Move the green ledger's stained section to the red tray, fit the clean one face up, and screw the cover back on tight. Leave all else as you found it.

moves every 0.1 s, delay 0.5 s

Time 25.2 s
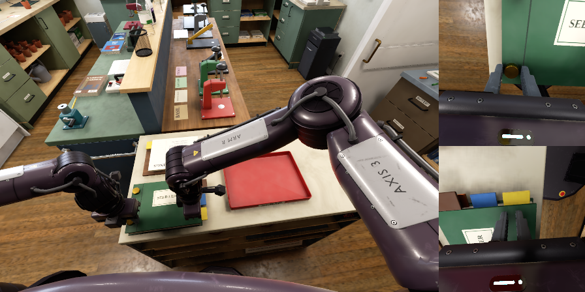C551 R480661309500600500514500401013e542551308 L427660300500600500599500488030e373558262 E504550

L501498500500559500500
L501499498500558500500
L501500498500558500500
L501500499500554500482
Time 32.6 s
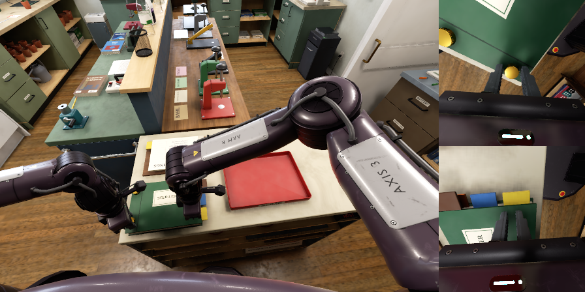C551 R480661309500600500514500401013e542551308 L427660300500600500533500406030e373559261 E504550

L501499500500512500500
hold
hold
hold
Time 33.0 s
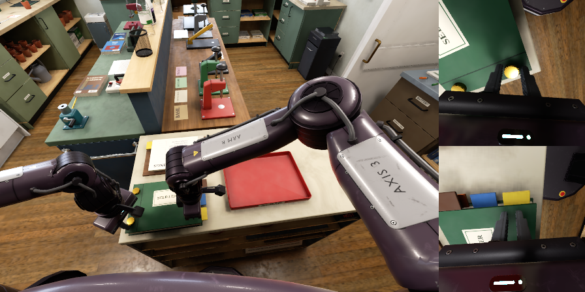C551 R480661309500600500514500401013e542551308 L427660300500600500449500414030e373559261 E504550

L501499499500495500500
L501499499500475500500
L501499499500453500500
L501499499500443500500
L501499499500442500500
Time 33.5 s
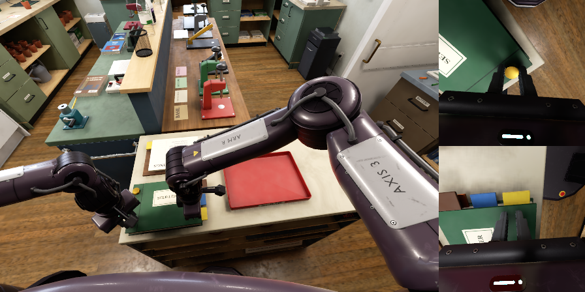C551 R480661310500600500514500401013e542551308 L427660300500600500440500420023e373559262 E504550

L501499499500442500500
L501499499500442500500
L501499499500441500500
L501499498500441500500e501498503
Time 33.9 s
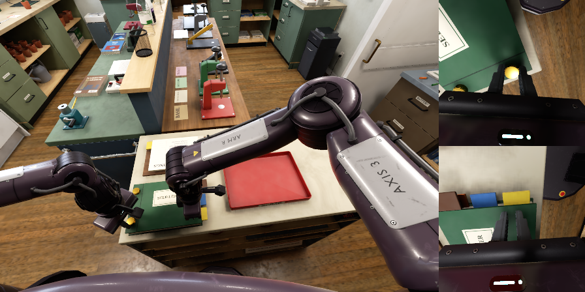C551 R480661309500600500514500401013e542551308 L427660300500600500485500401023e373559261 E504550

L501499498500442500500
L501499498499442500500
L501499498500441500500
L501499498500441500500
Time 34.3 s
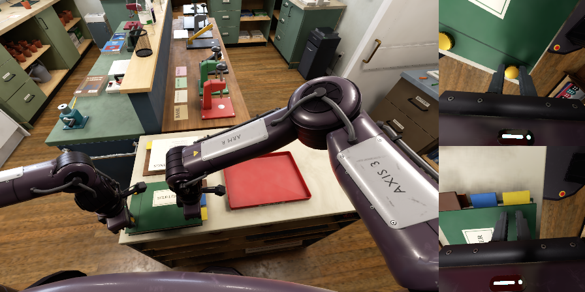C551 R480661309500600500514500401013e542551308 L427660300500600500567500426023e373560261 E504550

L501499498500441500500
L501499498500442500500
L502499498500442500500
L502499498500441500500
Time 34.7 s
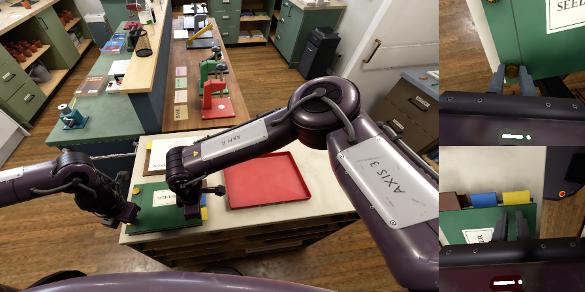C551 R480661309500600500514500401013e542551308 L427660300500600500600500505023e373559261 E504550

L502499499500441499500
L502499499500442499500e500498502
L502499499500442500500
L502499499500441500500
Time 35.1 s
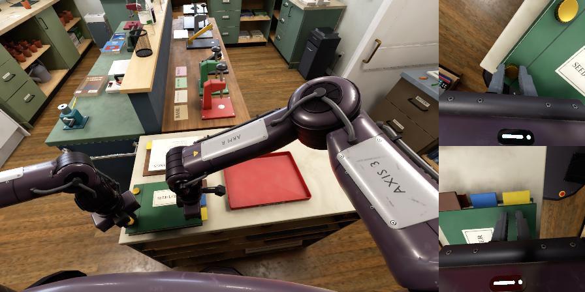C551 R480661309500600500514500401013e542551308 L427660300500600500559500581023e373560261 E504550

L502499499500441499500
L502499499500441500500
L501499499500442500500
L501499499500442500500
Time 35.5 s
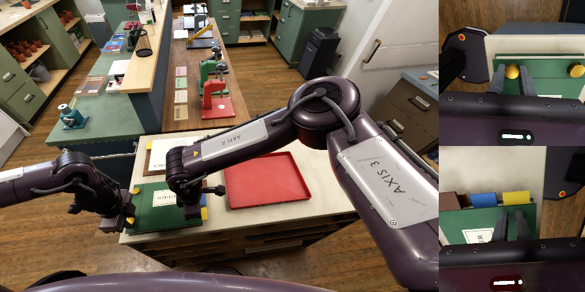C551 R480661309500600500514500401013e542551308 L427660300500600500474500597023e373560261 E504550

L501499499500441500500
L501499499500445500500
L501499499500466500500
hold
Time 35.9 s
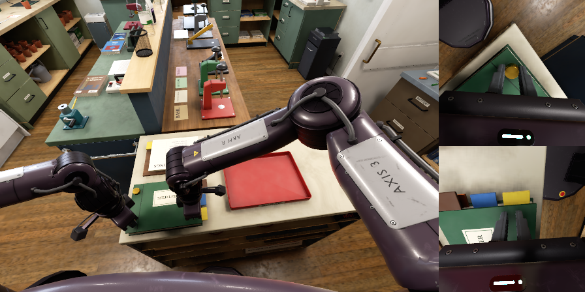C551 R480661309500600500514500401013e542551308 L427660300500600500408500540023e373560261 E504550

L501499499500498500500
hold
hold
L501499499501500500510
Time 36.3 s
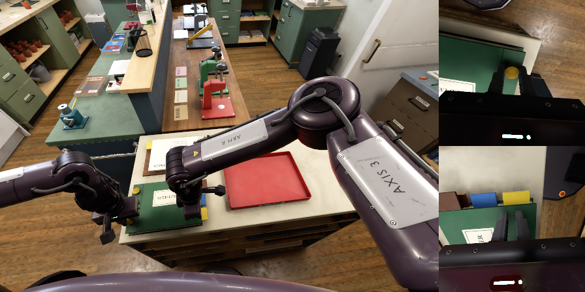C551 R480661309500600500514500401013e542551308 L427660300500600500408500461023e373560261 E504550

L501499499501500500508
hold
hold
L501499500500504500500
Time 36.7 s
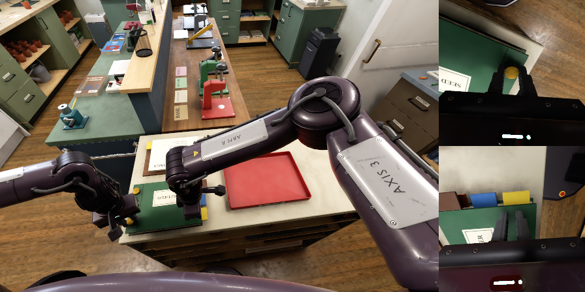C551 R480661309500600500514500401013e542551308 L427660300500600500410500456023e373560261 E504550

L501499500500523500500e501497505
L501499499500544500500
L501499500500553500500
L500500498500555500500
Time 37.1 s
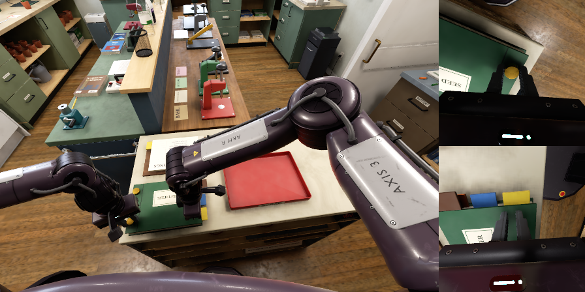C551 R480661309500600500514500401013e542551308 L427660300500600500410500456032e372560260 E504550

L500499499500554500500
L501499499500554500500
L501499499500555500500
L501499499501555500500
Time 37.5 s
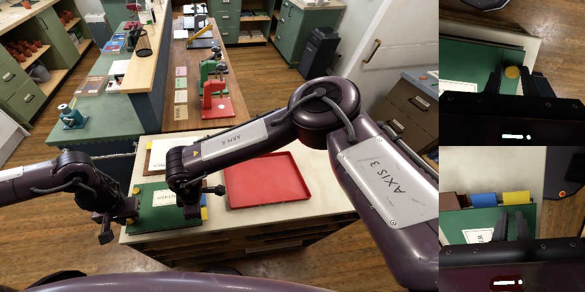C551 R480661309500600500514500401013e542551308 L427660300500600500400500500031e373559261 E504550

L501500499501554500500
L501500499500555500500
L500499500500555501500
L500499500501554500500
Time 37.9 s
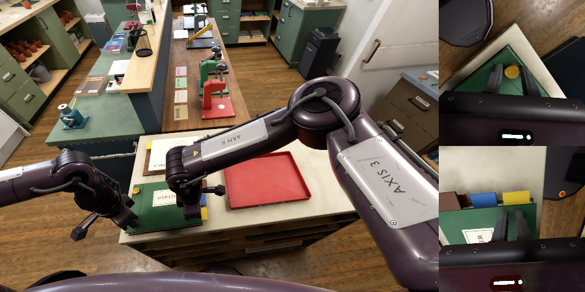C551 R480661310500600500514500401013e542551308 L427660300500600500432501574031e373560261 E504550

L501499499500554500500e499498502
L501499498500555500500
L501499500500555500500
L501500499500554500500
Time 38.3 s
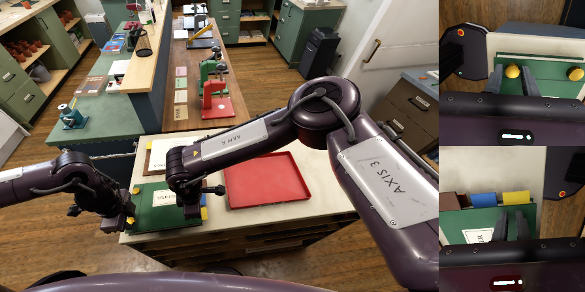C551 R480661310500600500514500401013e542551308 L427660300500600500509500600031e373560261 E504550

L501500499500554500500
L501499499501555500500
L501499499501555500500e499497501
L501499499500554500500
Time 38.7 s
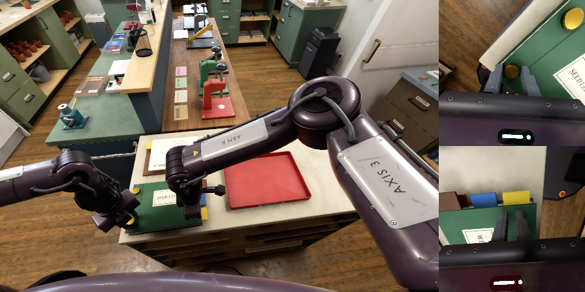C551 R480661309500600500514500401013e542551308 L427659300500600500580500560031e373559261 E504550

L501499500500554500500
L500500498500551500481
L500499498500532500500
L501499499500511500500
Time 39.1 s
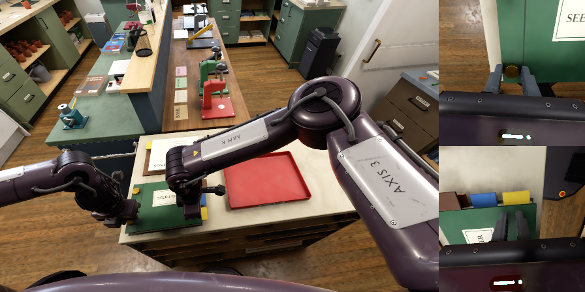C551 R480661309500600500514500401013e542551308 L427660300500600500598500482031e373559261 E504550

hold
hold
hold
L501499499500496500500
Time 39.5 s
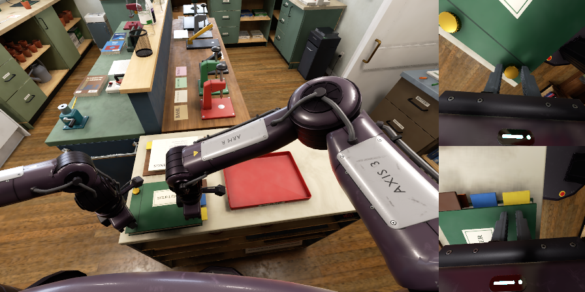C551 R480661309500600500514500401013e542551308 L427660300500600500558500419031e373559261 E504550

L501499499500477500500
L501499499500456500500
L501499499500447500500
L501499499500446500500
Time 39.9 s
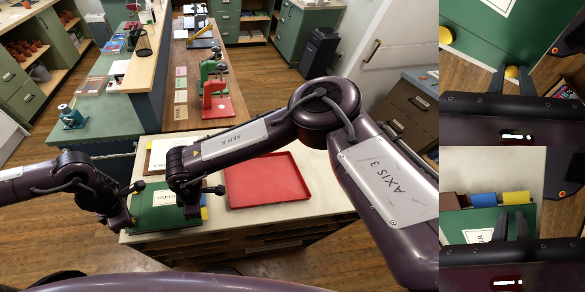C551 R480661309500600500514500401013e542551308 L427660300500600500555500417023e373559261 E504550

L501499499500446500500
L501499499500445500500
L501499499500445500500e500498503
L501499499500446500500
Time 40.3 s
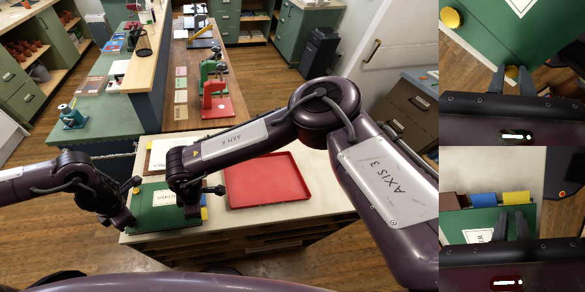C551 R480661309500600500514500401013e542551308 L427660300500600500586500449023e373559261 E504550

L501499499500446500500
L501499499500445500500
L501499499500445500500
L501499499500445500500
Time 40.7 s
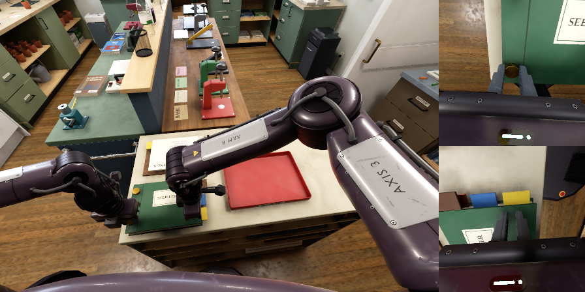C551 R480661309500600500514500401013e542551308 L427660300500600500596500529023e373559261 E504550

L501499499500445500500
L501499499500446500500
L501499499500446500500
L501500499500445500500
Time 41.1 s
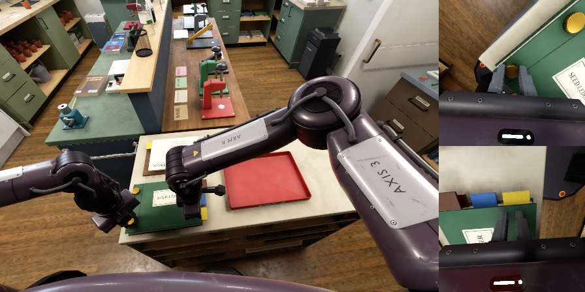C551 R480661309500600500514500401013e542551308 L427659300500600500543500590023e373559261 E504550

L501499499500445500500e501499503
L501499499500445500500
L501499499500446500500
L501499499500446500500
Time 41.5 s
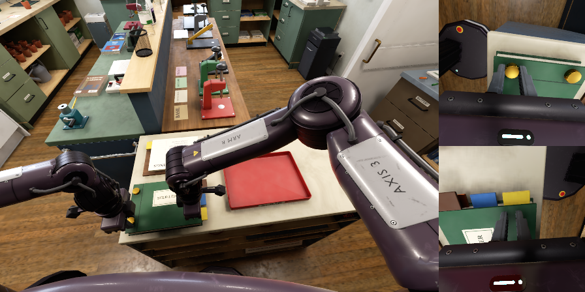C551 R480661309500600500514500401013e542551308 L427659300500600500463500593023e372560261 E504550

L501499499500446500500
L501499499500449500500
L501496499500468500500
L501493499
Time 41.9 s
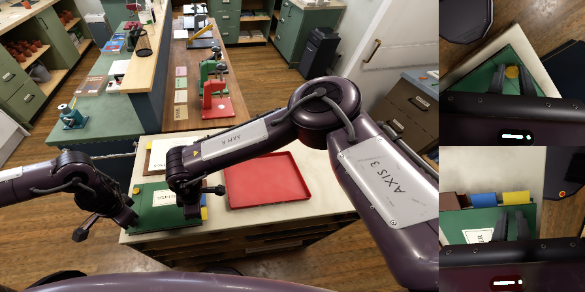C551 R480661309500600500514500401013e542551308 L427659300500600500406500534023e373560261 E504550

L501492499
L501493499500500500500
L501495499
hold
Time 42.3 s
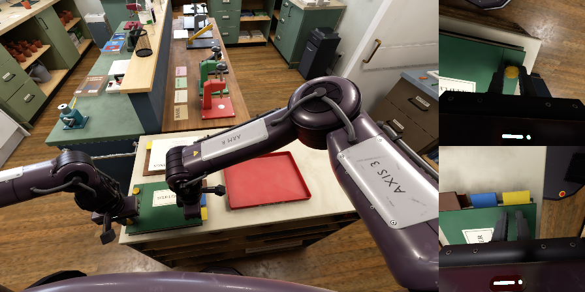C551 R480661309500600500514500401013e542551308 L427659300500600500408500460023e373560261 E504550

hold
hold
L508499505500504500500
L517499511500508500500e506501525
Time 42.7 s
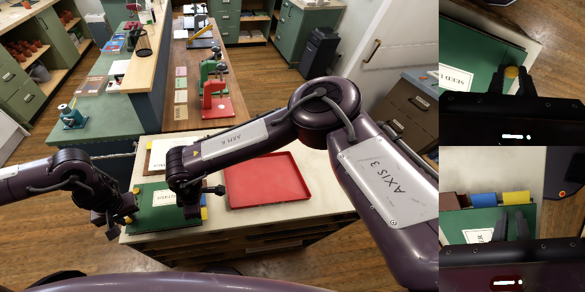C551 R480661310500600500514500401013e542551308 L427656300500600500410500457023e372559260 E504550

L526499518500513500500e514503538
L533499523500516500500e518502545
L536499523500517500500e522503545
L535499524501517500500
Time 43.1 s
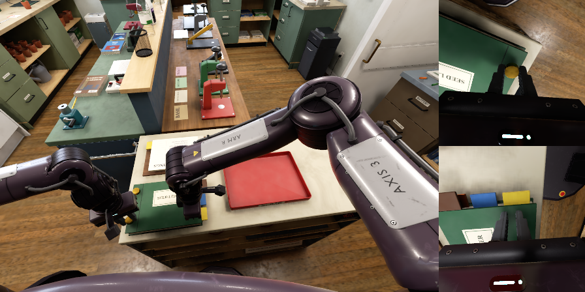C551 R480661310500600500514500401013e542551308 L428656301500600500409500459023e373560262 E504550

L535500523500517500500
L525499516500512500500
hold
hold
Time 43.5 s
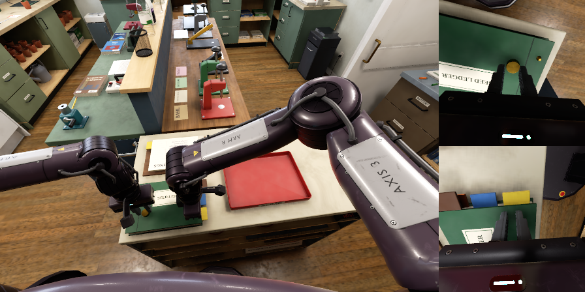C551 R480661309500600500514500401013e542551308 L441656310500600500402500480013e380561280 E504550

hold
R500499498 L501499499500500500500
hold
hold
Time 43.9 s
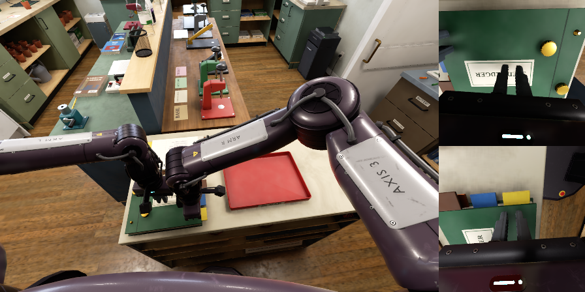C551 R479661309500600500514500401013e541551308 L451656317500600499400500498012e388562290 E504550

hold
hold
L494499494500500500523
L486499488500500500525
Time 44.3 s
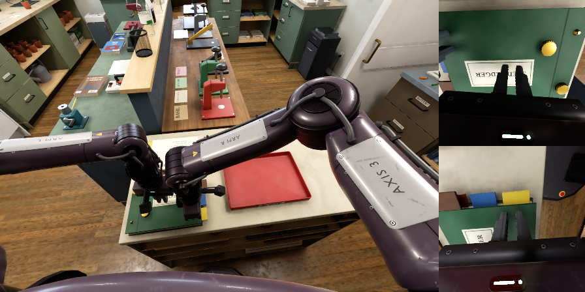C551 R479661309500600500514500401013e541551308 L451656317500600499400500498012e388562291 E504550

L477498481
L472497478501500500526
L476498481
L483498486
R502500500 L492499493
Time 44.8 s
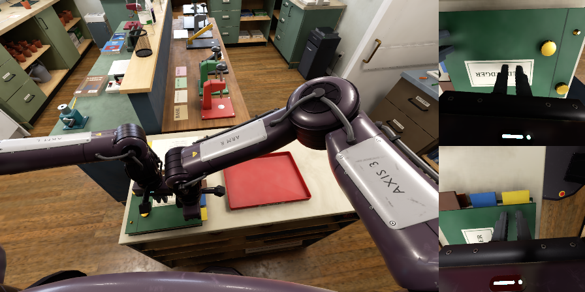C551 R479661309500600500514500401013e541551308 L449656316500600499400500497012e385562287 E504550

hold
hold
hold
L501505498500500500497
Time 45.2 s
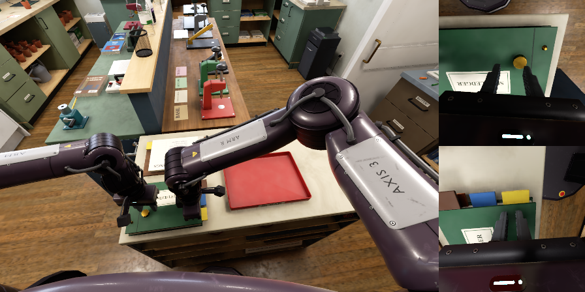C551 R480661309500600500514500401013e542551308 L439656308500600500400500497038e378561275 E504550

L501511498
L501512499
L501509500
L501505499
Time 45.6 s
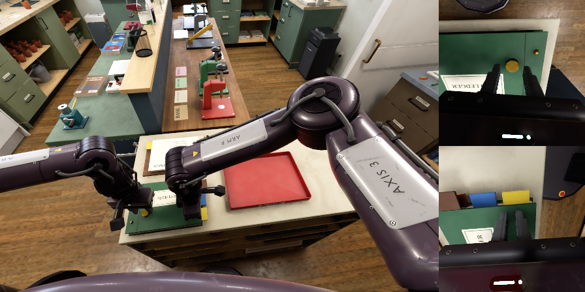C551 R479661309500600500514500401013e541551308 L437656307500600500400500498038e377561274 E504550

hold
hold
L501499499500500501477
hold
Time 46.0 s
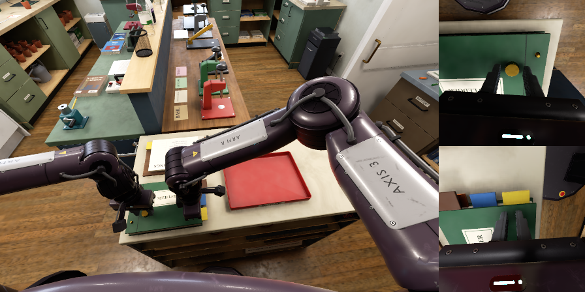C551 R480661309500600500514500401013e541551308 L437660307500600500400500498035e378562275 E504550

hold
hold
hold
hold
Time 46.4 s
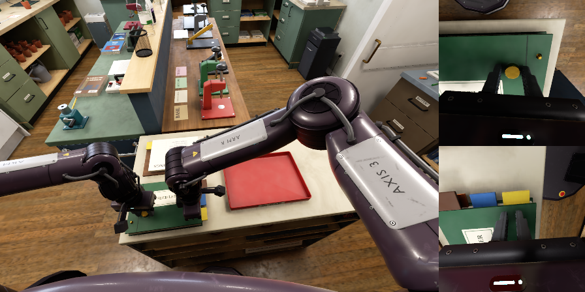C551 R480661309500600500514500401013e541551308 L437661307500600500400500497028e378562275 E504550

L501490501
L501482507
L503486522
L505494536e512498523
L505498543500500500500e517497528
L505499545
